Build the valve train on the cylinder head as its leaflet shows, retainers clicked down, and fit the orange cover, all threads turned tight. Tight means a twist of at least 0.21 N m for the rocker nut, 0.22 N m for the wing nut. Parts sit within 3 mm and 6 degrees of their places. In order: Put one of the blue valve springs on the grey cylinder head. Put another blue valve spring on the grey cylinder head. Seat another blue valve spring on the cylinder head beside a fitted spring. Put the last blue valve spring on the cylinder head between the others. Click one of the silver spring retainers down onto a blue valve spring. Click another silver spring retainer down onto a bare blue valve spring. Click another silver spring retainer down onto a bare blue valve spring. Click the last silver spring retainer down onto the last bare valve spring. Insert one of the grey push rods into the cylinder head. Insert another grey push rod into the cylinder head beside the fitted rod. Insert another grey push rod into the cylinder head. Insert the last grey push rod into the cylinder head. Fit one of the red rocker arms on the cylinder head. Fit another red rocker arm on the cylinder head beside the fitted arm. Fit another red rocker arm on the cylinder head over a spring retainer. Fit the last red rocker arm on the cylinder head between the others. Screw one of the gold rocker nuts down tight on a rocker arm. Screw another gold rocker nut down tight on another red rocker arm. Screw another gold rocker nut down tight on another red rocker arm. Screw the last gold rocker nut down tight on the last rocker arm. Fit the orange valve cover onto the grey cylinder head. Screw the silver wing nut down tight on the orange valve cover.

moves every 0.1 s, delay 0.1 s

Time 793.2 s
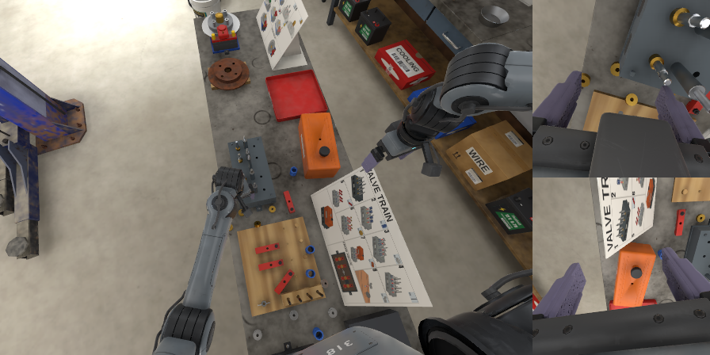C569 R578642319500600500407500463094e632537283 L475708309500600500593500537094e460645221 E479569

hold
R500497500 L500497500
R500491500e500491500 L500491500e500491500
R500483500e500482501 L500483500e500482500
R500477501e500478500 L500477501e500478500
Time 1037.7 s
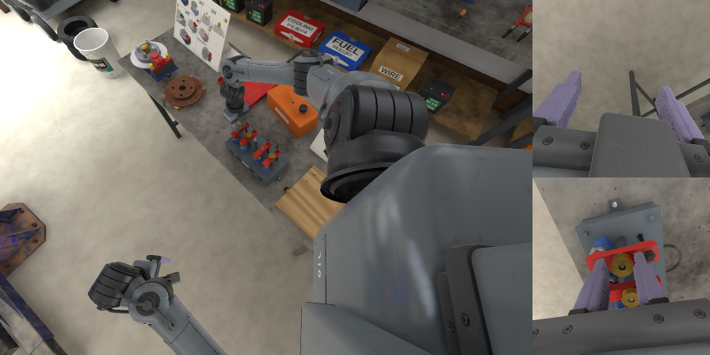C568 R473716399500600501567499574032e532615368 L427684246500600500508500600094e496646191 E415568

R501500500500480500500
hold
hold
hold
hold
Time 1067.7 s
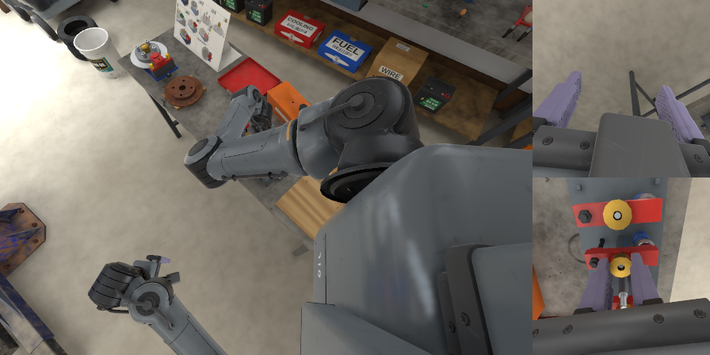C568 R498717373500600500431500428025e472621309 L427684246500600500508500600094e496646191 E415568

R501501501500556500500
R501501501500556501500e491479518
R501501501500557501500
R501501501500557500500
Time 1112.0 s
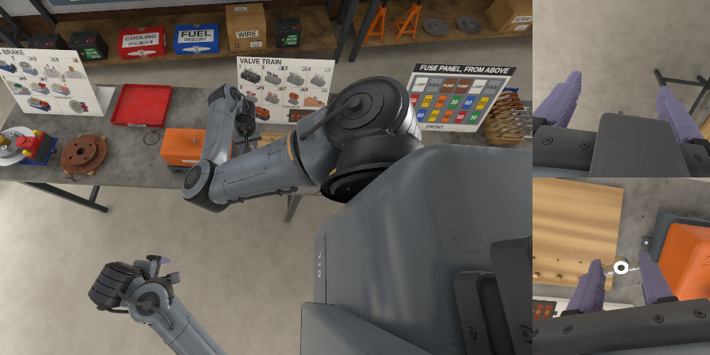C568 R481704364499600500407499463043e469619294 L427684244500600500508500600094e496646189 E415568

R443474509501448500500e475448514
R442481510501451500500e484461514
R441488510501454500500e494482514
R442494510501459500500e500496517
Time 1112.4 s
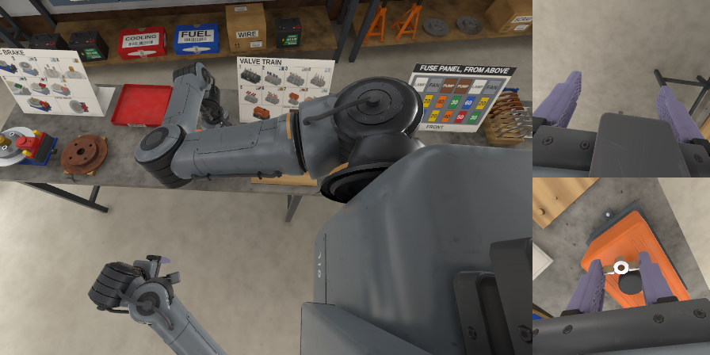C568 R455693368499600499463499407043e457597300 L427684244500600500508500600094e496646189 E415568

R446501508500466501500e504503520
R459506506500477501500e506508520
R474509504500487501500e505506517
R488509502500494501500
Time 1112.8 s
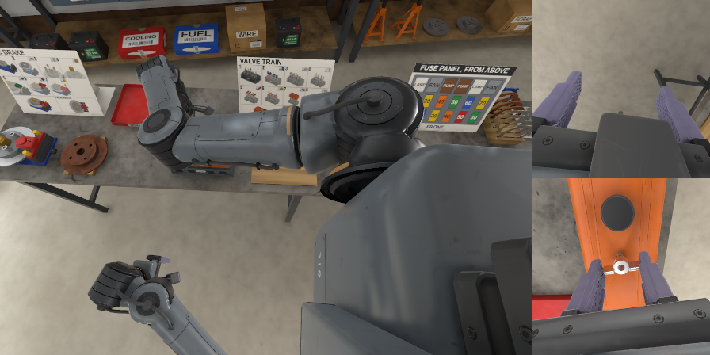C568 R432693372500600500514500401043e459597309 L427684244500600500508500600094e496646189 E415568

R497506501
hold
hold
hold
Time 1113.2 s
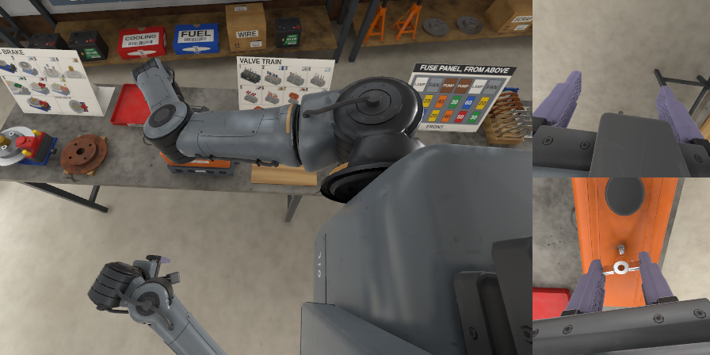C568 R429695372499600500519500402043e459598312 L427684244500600500508500600094e496646189 E415568

hold
hold
R501500499
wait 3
R500508500
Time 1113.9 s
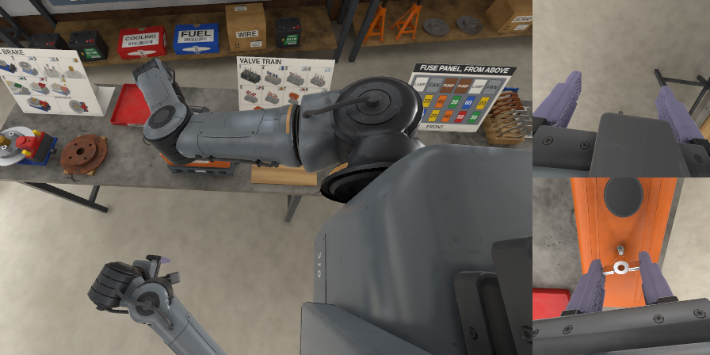C568 R429695372499600500519500402043e459598311 L427684244500600500508500600094e496646189 E415568

R500514500
R501514500
R500510500
R500509500
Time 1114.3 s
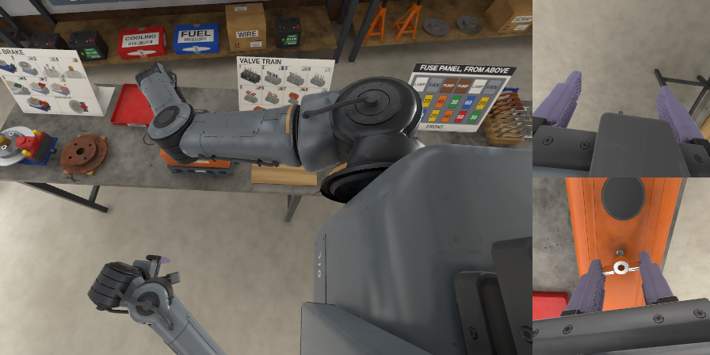C568 R429700372499600500519500402043e461601313 L427684244500600500508500600094e496646189 E415568

R500510500
R500509500
R500507500
R500504500
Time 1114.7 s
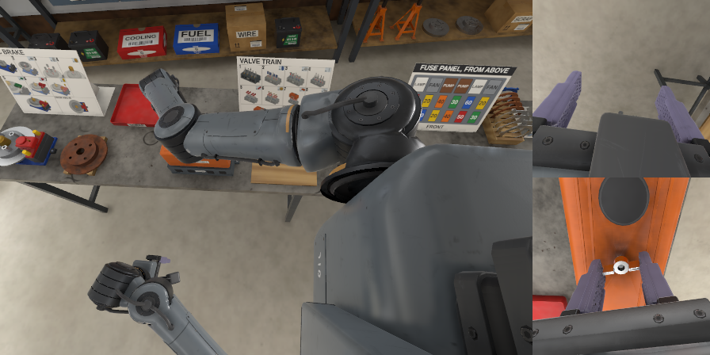C568 R429704372499600500519500402043e462603315 L427684244500600500508500600094e496646189 E415568

hold
hold
R500501500500524500500
R500501500499549500500e497488506
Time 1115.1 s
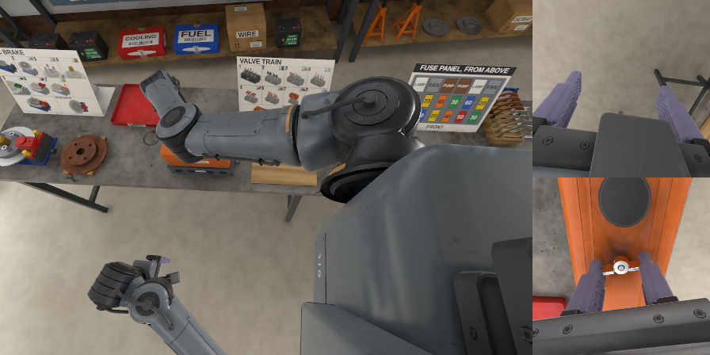C568 R429705372499600500514500401043e462603315 L427684244500600500508500600094e496646189 E415568

R500501500499556500500
R500501500499557500500
R500501500499557500500e496485508
R499501500499556500500
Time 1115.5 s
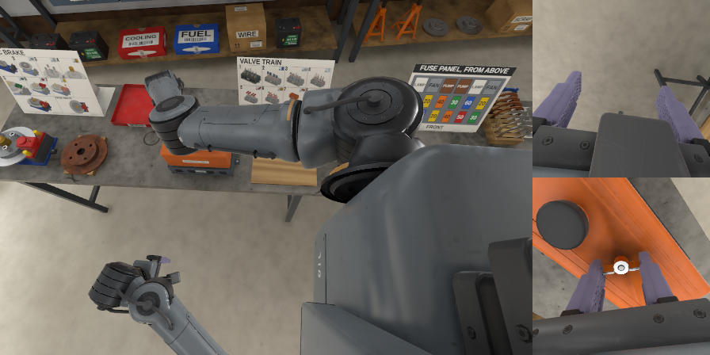C568 R429705372499600500433500425043e461598317 L427685244500600500508500600094e496646189 E415568

R500501500499556501500
R500501500499557501500
R500501500499557501500
R500501500499556501500e500493506
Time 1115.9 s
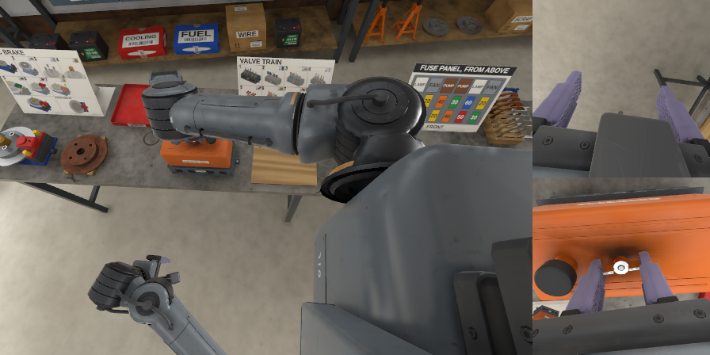C568 R429705372500600500400500504043e459592320 L427684244500600500508500600094e496646189 E415568

R500501500499556501500e500499504
R500501500499557500500e501500502
R500501500500557500500e500501499
R500501500500557500500e500501500
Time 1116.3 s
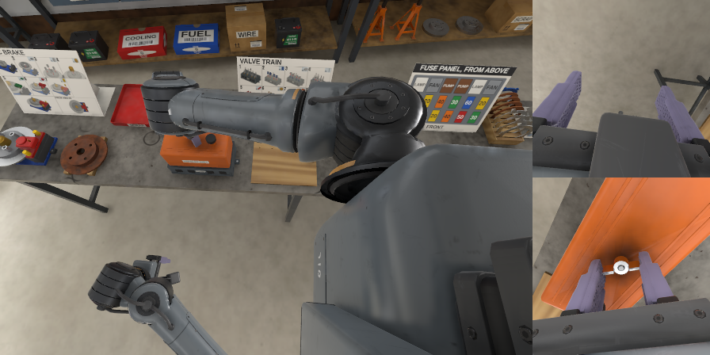C568 R429705372499600500439500579043e459590321 L427684244500600500508500600094e496646189 E415568

R500501500499557500500e501501501
R500501500499557500500e501501500
R500501500499556500500e501501501
R500501500499556500500e501500502
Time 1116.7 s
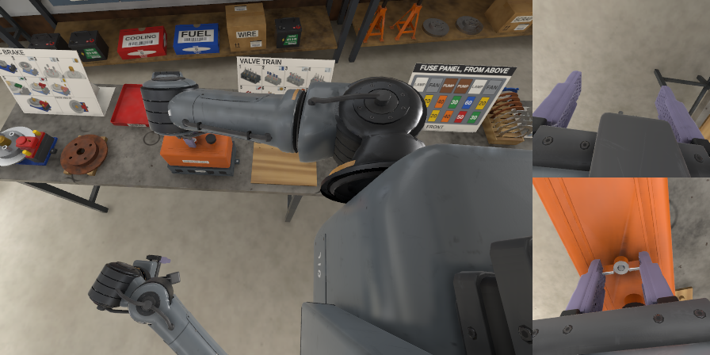C568 R429705372499600500522500598043e459590321 L427684244500600500508500600094e496646189 E415568

R500501500499556500500e501501501
R500501500499557500500e501500502
R500501500499557501500e500500502
R500501500499557501500e500502502
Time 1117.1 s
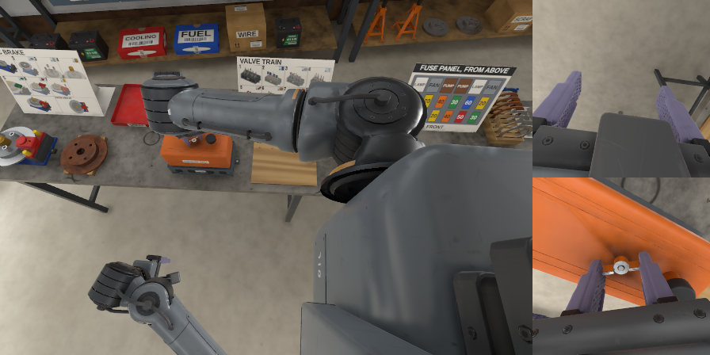C568 R429705372499600500589500545043e459589321 L427684244500600500508500600094e496646189 E415568

R500501500499556500500e501502501
R500501500499556500500e501501501
R500501500499557501500e500500501
R500501500499553500500
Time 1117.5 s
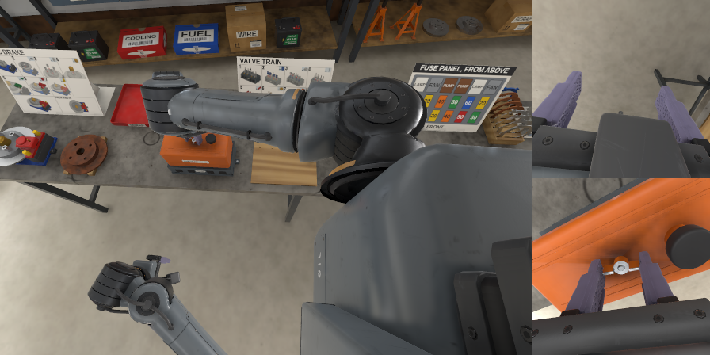C568 R429705372499600500592501461043e459589321 L427684244500600500508500600094e496646189 E415568

R500501500500532500500
hold
R500501500500501500500
hold
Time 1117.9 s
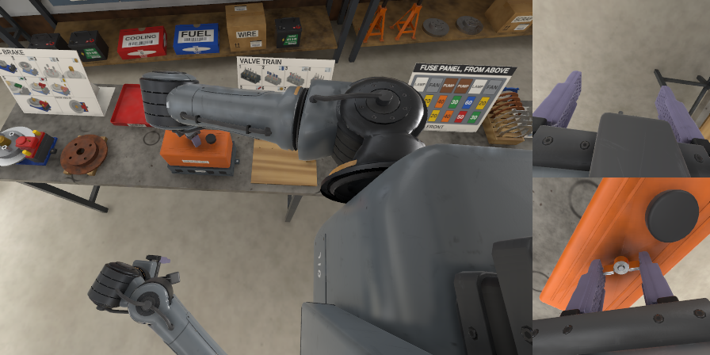C568 R429705372499600500569500428043e459587322 L427684244500600500508500600094e496646189 E415568

R500501500500500500510
R500501500500500500509
hold
hold
R500500500500495500500
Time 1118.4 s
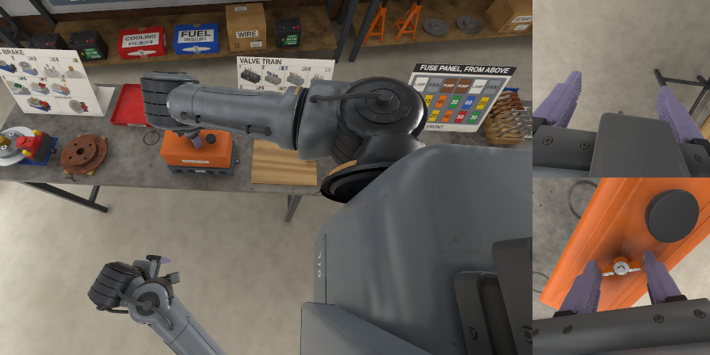C568 R429705372499600500569500428052e459588323 L427684244500600500508500600094e496646189 E415568

R500499500500476500500
R500498500500455500500
R500499500500446500500
R500500500501445501500
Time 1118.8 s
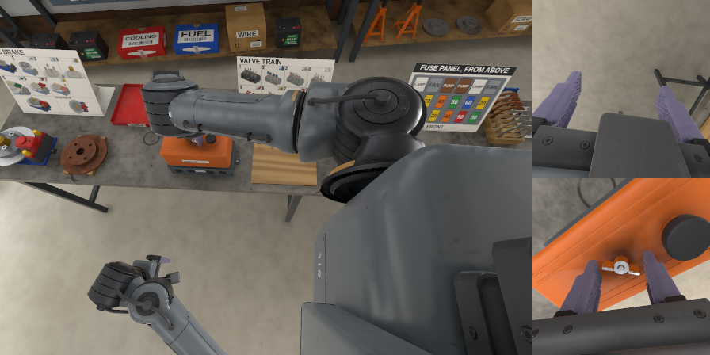C568 R429705372499600500594500467052e459590321 L427684244500600500508500600094e496646189 E415568

R500501499501445501500
R500501500500445500500
R499500500500445500500
R500500500501445500500
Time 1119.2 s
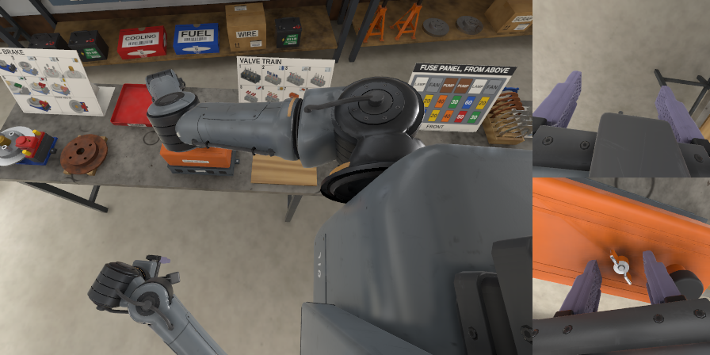C568 R429705372499600499587501550052e460597317 L427684244500600500508500600094e496646189 E415568

R500501499501445500500
R500501500500445500500
R500500501500445500500
R500500501501445500500
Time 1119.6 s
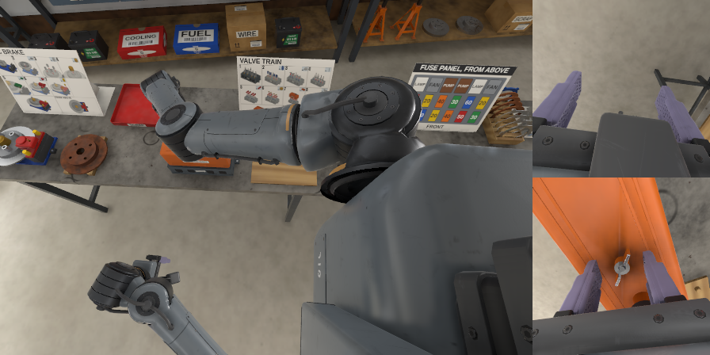C568 R429705372499600500519501598052e462603315 L427684244500600500508500600094e496646189 E415568

R500501499500445500500
R500501500500445500500
R500500501501445501500
R500500500500445501500
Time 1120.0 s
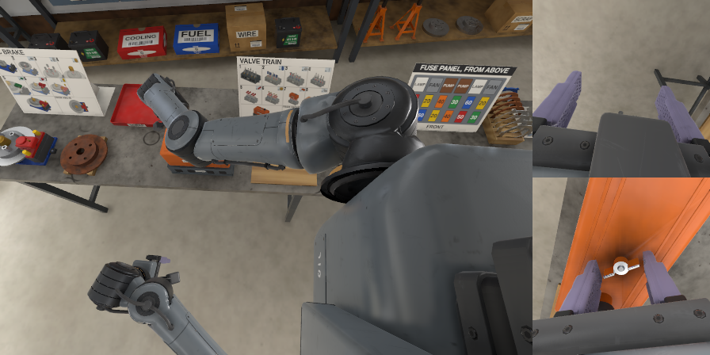C568 R429705372499600500438500578052e465608315 L427684244500600500508500600094e496646189 E415568

R500501499500445500500
R500501500501445500500
R500501499501445500500
R500501500500445500500
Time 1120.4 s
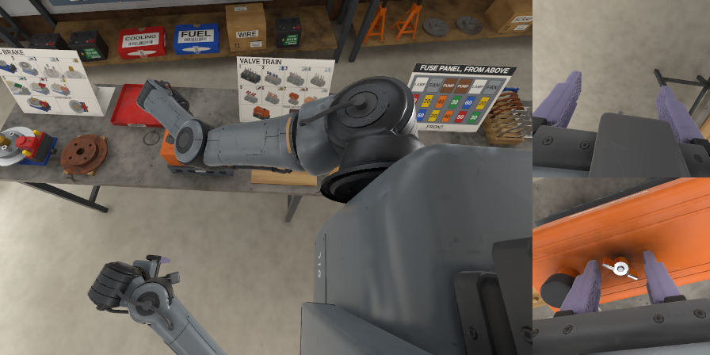C568 R429706372499600500400499504052e467613313 L427684244500600500508500600094e496646189 E415568

R500501501500445500500
R500501501501449500500
R500502499500469500500
R500501500500490500500
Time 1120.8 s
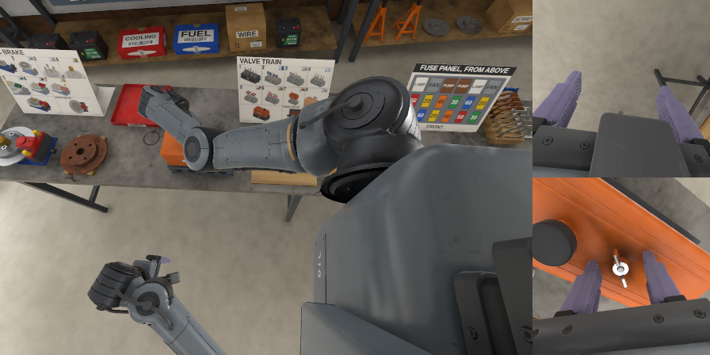C568 R429706372499600500426499433052e470618313 L427684244500600500508500600094e496646189 E415568

hold
R500500500
R500500499500501500460
R500500500500500500460
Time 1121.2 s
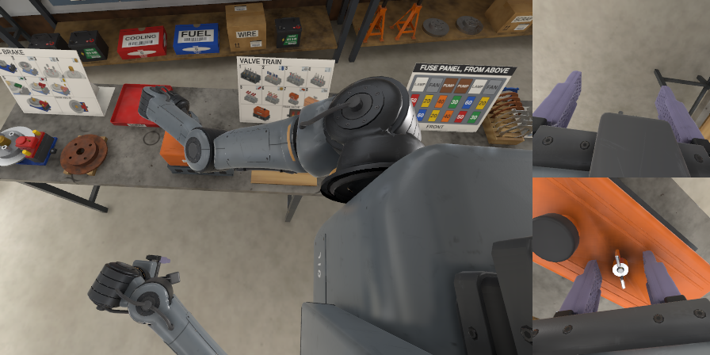C568 R429706372499600500428499430052e471618314 L427684244500600500508500600094e496646189 E415568

R500500500500500500460
hold
R500500500
R500500500500500500460
R500500500500500500469
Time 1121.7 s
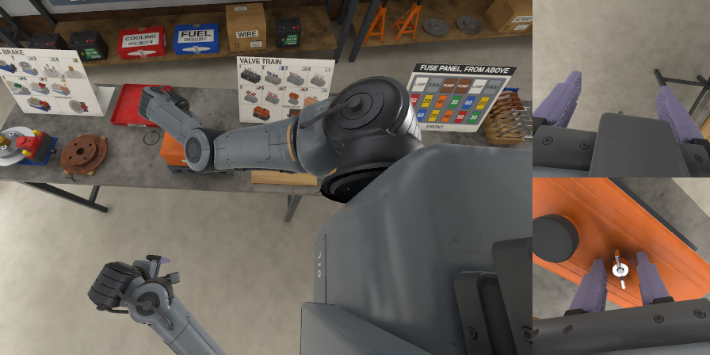C568 R429706372499600500428499431031e471618314 L427684244500600500508500600094e496646189 E415568

hold
R499500500500504500500
R499500500500524500500
R499500500499545501500
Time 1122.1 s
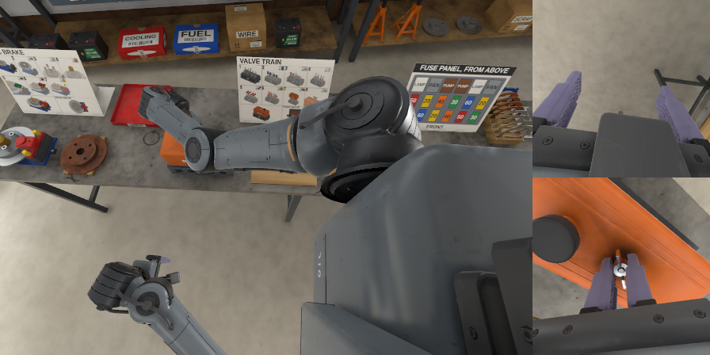C568 R429706372500600500426500432017e471618314 L427684244500600500508500600094e496646189 E415568

R499500500499554501500
R499500500499556500500
R499500500499556500500
R499500500500556500500
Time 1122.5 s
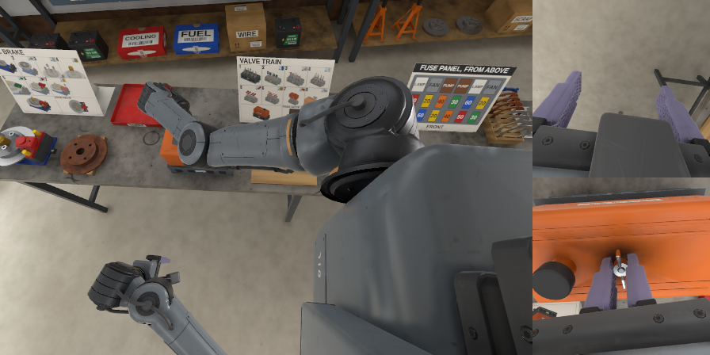C568 R429706372500600500400500502017e468614314 L427684244500600500508500600094e496646189 E415568

R499500500500556500500
R500500500499556501500
R500500500499556501500
R500500500500556500500
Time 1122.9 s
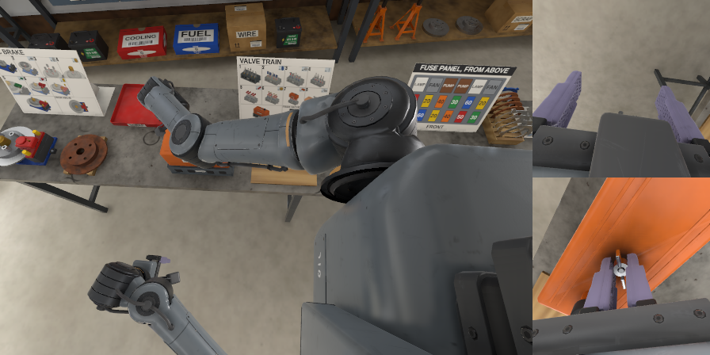C568 R429706372499600500437500578017e465610314 L427684244500600500508500600094e496646189 E415568

R500500500500556500500
R500500500499556500500
R500500500499556500500
R500500500499555500500
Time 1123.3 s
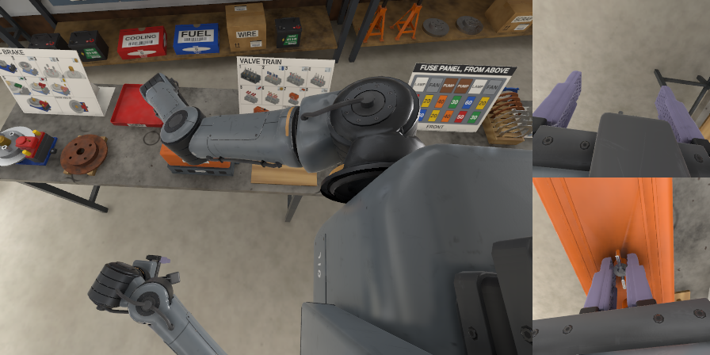C568 R429706372499600500518500598017e463605315 L427684244500600500508500600094e496646189 E415568

R500500500499555500500
R500500500499556500500
R500500500499556500500e497483506
R500500500499556500500
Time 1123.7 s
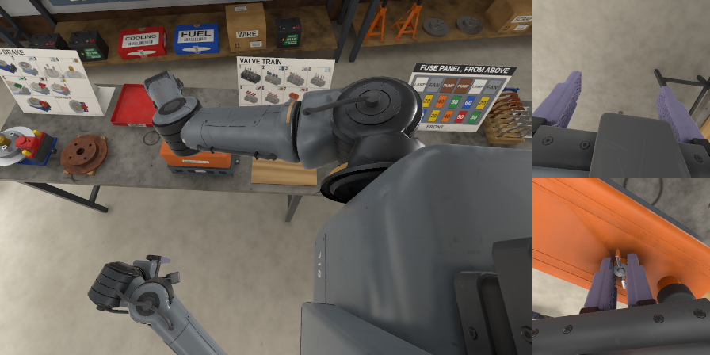C568 R429706372499600500587501550017e461599317 L427684244500600500508500600094e496646189 E415568

R500500500499556500500
R500500500500551500500
R500500500500531500500
R500500500500511501500
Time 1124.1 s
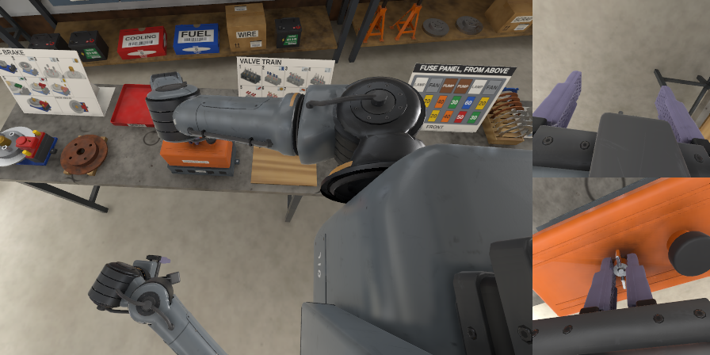C568 R429707372500600500595500469017e460593321 L427684244500600500508500600094e496646189 E415568

hold
hold
R500500500500499500535
hold
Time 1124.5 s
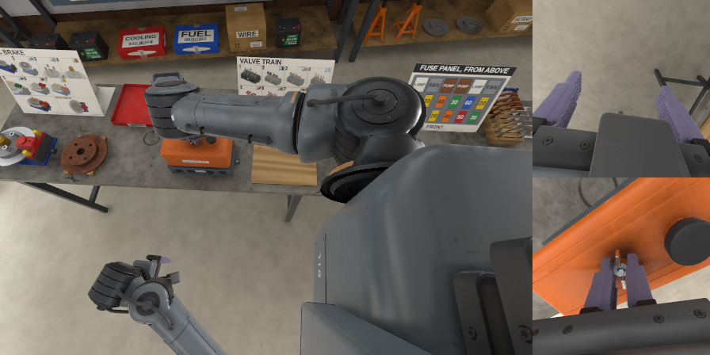C568 R429707372499600500592501460017e460592321 L427684244500600500508500600094e496646189 E415568

hold
hold
hold
hold
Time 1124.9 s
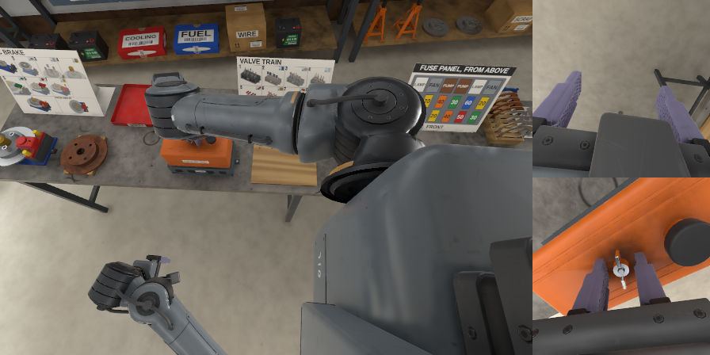C568 R429707372499600500592501460041e460592321 L427684244500600500508500600094e496646189 E415568

hold
hold
R500500500500496500500
R499499500500476500500
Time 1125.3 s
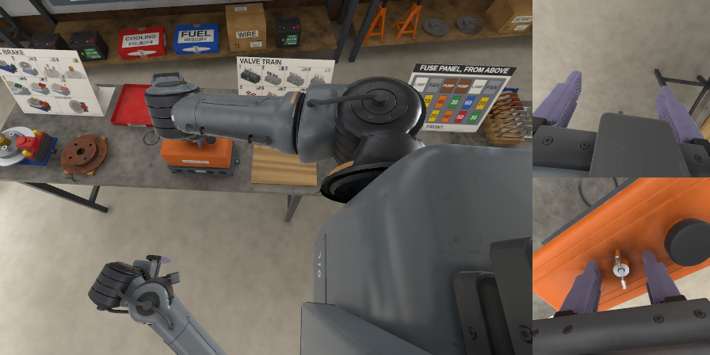C568 R429707372499600500592501461052e460592321 L427684244500600500508500600094e496646189 E415568

R499498500500456500500
R500499499500447500500
R500500500501445500500
R500500500501445500500
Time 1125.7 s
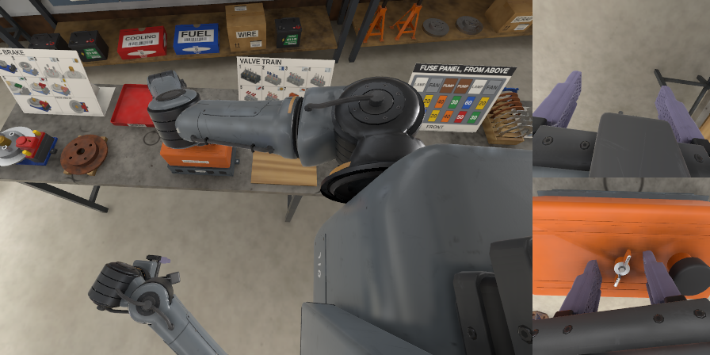C568 R429706372499600500596501527052e460596319 L427684244500600500508500600094e496646189 E415568

R499500499500444500500
R500500500500445500500
R500500500500445500500
R500500500500445501500
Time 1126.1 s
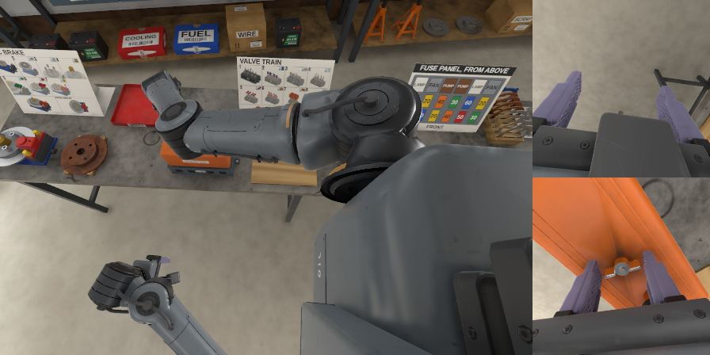C568 R429706372500600500543500590052e462602316 L427684244500600500508500600094e496646189 E415568

R500501500500445501500
R500501500501445500500
R500500500501445500500
R500500500500445500500
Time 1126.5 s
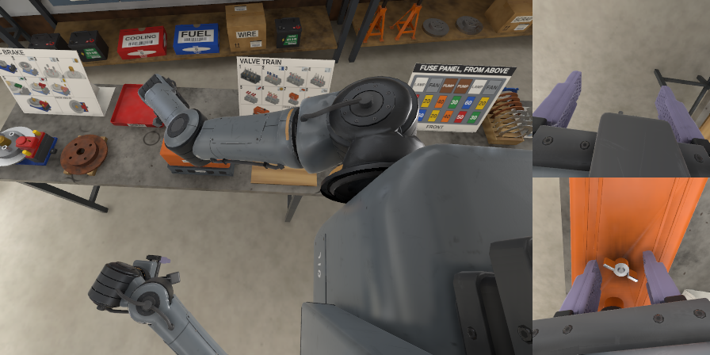C568 R429706372499600500459500591052e464608315 L427684244500600500508500600094e496646189 E415568

R500500500500445500500
R500500500501445501500
R500500500501445501500
R500500500500445500500
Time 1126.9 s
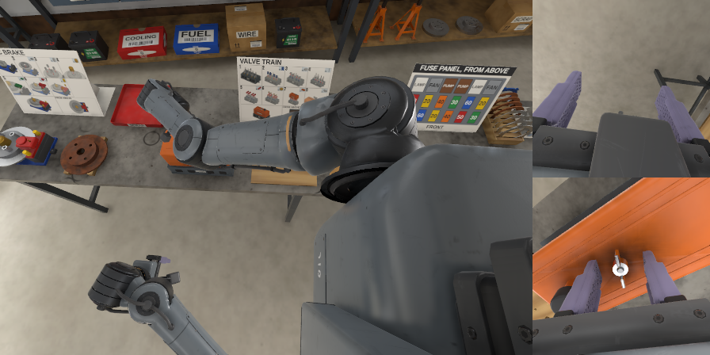C568 R429706372499600500404499529052e467612314 L427684244500600500508500600094e496646189 E415568

R500500501500445500500
R500500500501445500500
R500501499501445500500
R500501500500445500500
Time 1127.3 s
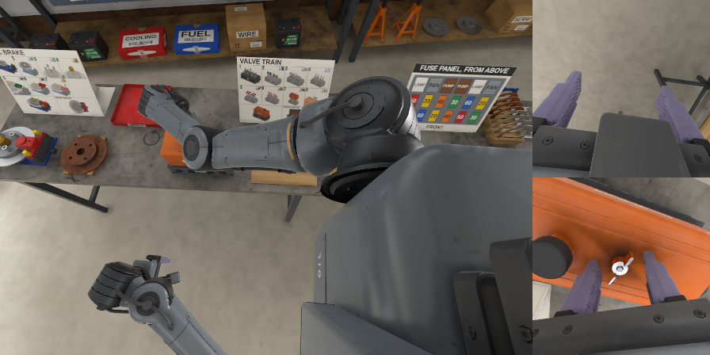C568 R429706372499600500415499447052e470617314 L427684244500600500508500600094e496646189 E415568

R500502501500449500500
R500501500501469500500
R500501499500490500500
hold
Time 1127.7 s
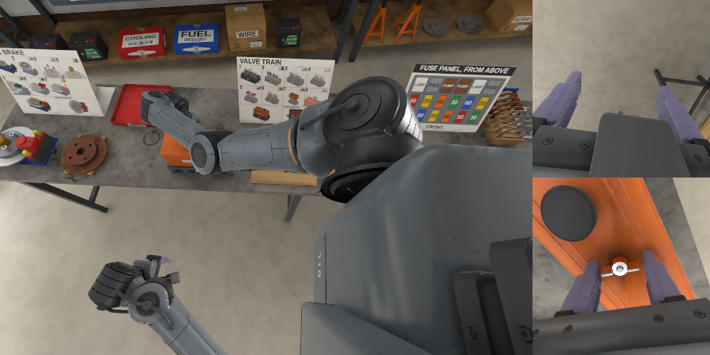C568 R429707372499600500460500408052e473621314 L427684244500600500508500600094e496646189 E415568

hold
R500500500500500500460
R500500499500500500460
R500500500500500500460
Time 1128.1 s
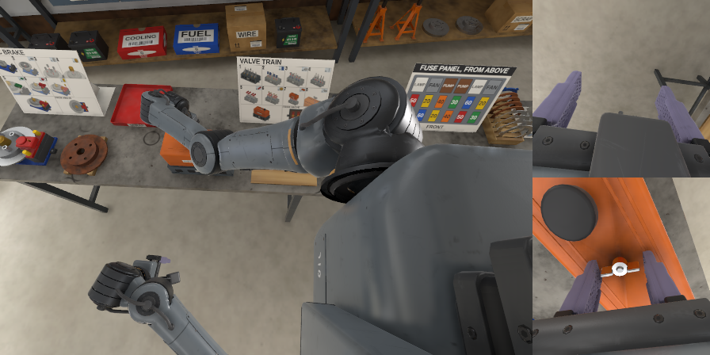C568 R429707372499600499461499408052e473621314 L427684244500600500508500600094e496646189 E415568

R500500500
R500500499500500500490
R500500499500500501490
R500500499500504500490e497497498
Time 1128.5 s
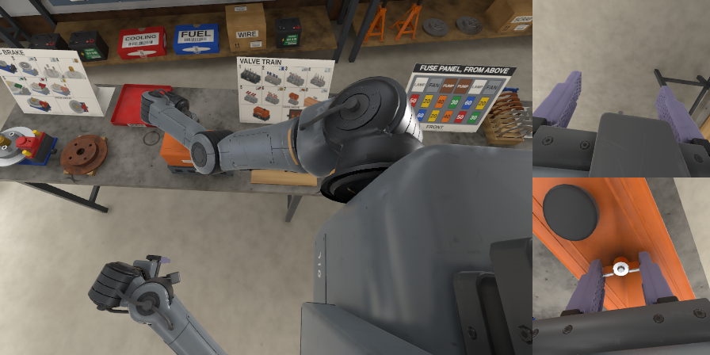C568 R429707372499600500461500408043e473621314 L427684244500600500508500600094e496646189 E415568

R500500499499524500500
R500500499499544500500
R500500499499553500500
R499500498499554500500
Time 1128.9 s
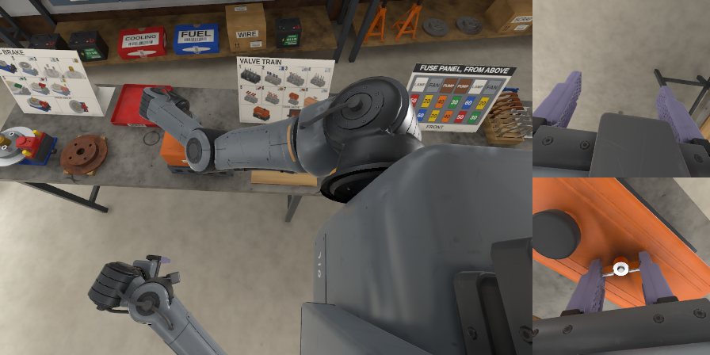C568 R429707372499600500424500435043e471619314 L427684244500600500508500600094e496646189 E415568

R499500498499554500500
R499500498499554501500
R499500498499555501500
R499500498498554501500
